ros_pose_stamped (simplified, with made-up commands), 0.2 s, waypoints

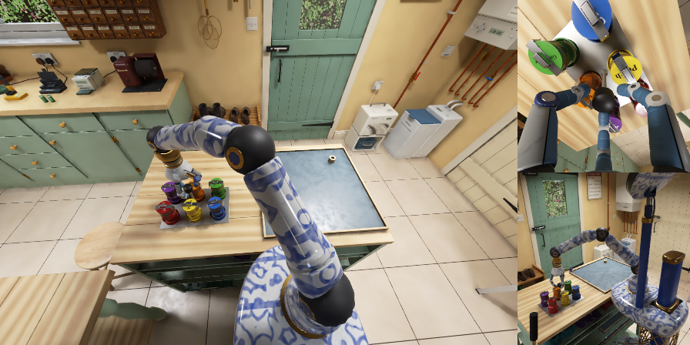R 456 394 150, 1 -1 -100, -44 90 -1, 46, tips 0 -31 147, 26 15 147, -27 16 146. Base. Head -4 50. Camera 17 145 743, 64 -5 -76, -8 -100 0
pose: {position: {x: 0.4558, y: 0.3939, z: 0.1505}, orientation: {x: -0.224, y: 0.975, z: -0.005, w: 0.006}}
gripper: {position: 0.0456}
thumb: {thumb_x: 0.0000, thumb_y: -0.0309, thumb_z: 0.1467}
index: {index_x: 0.0265, index_y: 0.0154, index_z: 0.1466}
middle: {middle_x: -0.0267, middle_y: 0.0155, middle_z: 0.1462}
base: {forward: 0.0000, left: 0.0000, turn_left: 0.000}
head: {pan: -0.077, tilt: 0.871}

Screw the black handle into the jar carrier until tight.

pose: {position: {x: 0.4557, y: 0.3943, z: 0.1505}, orientation: {x: -0.444, y: 0.896, z: -0.002, w: 0.004}}
gripper: {position: 0.0458}
thumb: {thumb_x: 0.0000, thumb_y: -0.0308, thumb_z: 0.1468}
index: {index_x: 0.0273, index_y: 0.0158, index_z: 0.1466}
middle: {middle_x: -0.0268, middle_y: 0.0155, middle_z: 0.1461}
base: {forward: 0.0000, left: 0.0002, turn_left: 0.000}
